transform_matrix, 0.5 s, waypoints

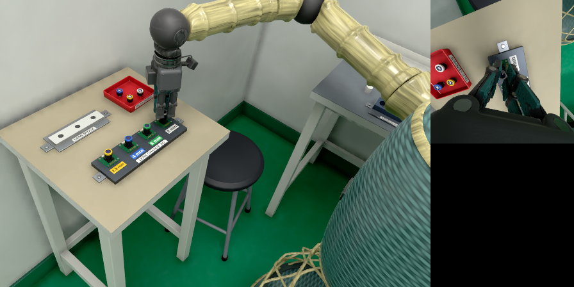R 690 75 864, 0 1 -100, -82 57 1, 13. Base. Camera 230 625 1480, 33 -63 -71, -80 -59 15
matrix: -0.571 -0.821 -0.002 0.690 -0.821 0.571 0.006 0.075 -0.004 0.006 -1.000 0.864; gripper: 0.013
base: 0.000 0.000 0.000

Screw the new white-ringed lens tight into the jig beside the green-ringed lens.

matrix: -0.571 -0.821 -0.003 0.690 -0.821 0.571 0.007 0.075 -0.004 0.006 -1.000 0.853; gripper: 0.009
